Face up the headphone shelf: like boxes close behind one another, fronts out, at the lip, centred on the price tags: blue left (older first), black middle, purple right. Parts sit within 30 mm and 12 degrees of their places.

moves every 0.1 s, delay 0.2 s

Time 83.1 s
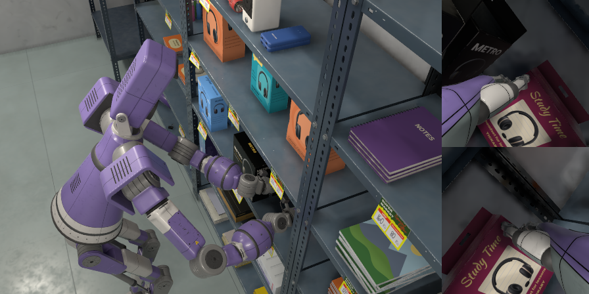C545 R581834512529521594593519467033t568588587i532632607m506641615r479633609e486810430 L574833521590518461465478409033t569412586i532368607m506359614r479367609e459817554

R487499501501498500500 L492498489i500507505e497504507
R477499496501499500500 L483498484499504499500e494507513
R470499491501500500500i500492506m500498501r501493505 L476498480499506499500e493507518
R467499488502500500500 L473497477499506499500r500506505e494506518
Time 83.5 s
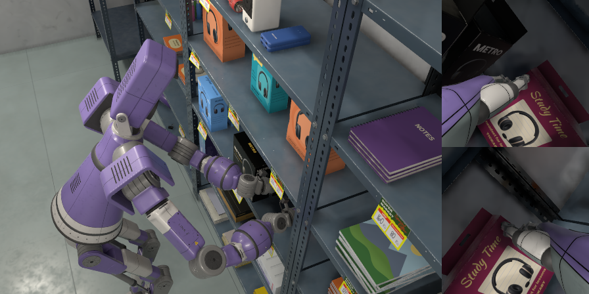C545 R578834510529521593592519467033t568588587i532632608m506640615r479633609e482812427 L571834520590518461465478409033t569412586i532368608m506360614r479367609e458819557

R465500483502501500500 L471499472500507499500i501507505e493507513
R465501479502503500500 L471500468500509499500i501508505r500507505e493507509
R469501479501503499500 L475501468499509499500e493506505
R476504485501501499500m500499501 L482503474499508499500r501507504
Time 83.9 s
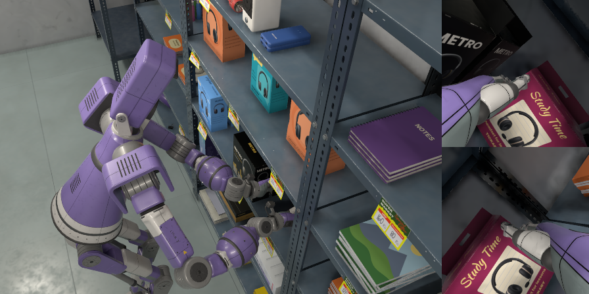C545 R566834503534521592590519462033t568588587i532632608m506640615r479632609e468816419 L559834512588518457461479411033t569412586i532368608m506360615r479367609e455822563

R486506494502499500500 L491506482
R494508502 L497507489i500507505
R497507506m500499501 L500506493m500503502e496504497
R498504505i500491506 L500504494e496504498
